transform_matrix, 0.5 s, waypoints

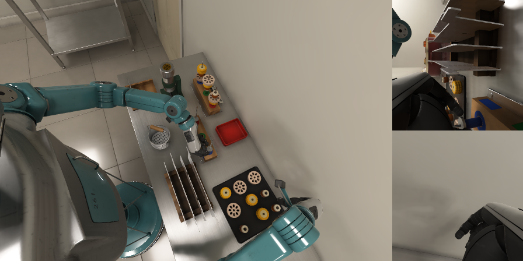R 625 -340 196, 14 23 -96, 86 -52 0, 37, tips 15 11 124, 15 82 125, 6 44 74. L 522 -28 77, 57 -33 -75, 49 87 -1, 14, tips 15 -26 125, 15 -66 126, 6 -43 66. Base. Camera 317 -204 822, 26 32 -91, 84 -53 5
right matrix: 0.497 0.856 0.142 0.625 0.823 -0.517 0.234 -0.340 0.274 0.000 -0.962 0.196; gripper: 0.037; thumb: 0.015 0.011 0.124; index: 0.015 0.082 0.125; middle: 0.006 0.044 0.074
left matrix: -0.661 0.493 0.566 0.522 0.365 0.870 -0.332 -0.028 -0.656 -0.013 -0.755 0.077; gripper: 0.014; thumb: 0.015 -0.026 0.125; index: 0.015 -0.066 0.126; middle: 0.006 -0.043 0.066
base: 0.000 0.000 0.000

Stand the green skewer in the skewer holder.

right matrix: 0.497 0.856 0.142 0.625 0.824 -0.517 0.234 -0.340 0.274 0.001 -0.962 0.196
left matrix: -0.806 0.346 0.480 0.509 0.209 0.925 -0.317 0.019 -0.554 -0.155 -0.818 0.109; index: 0.015 -0.067 0.125; middle: 0.006 -0.043 0.073
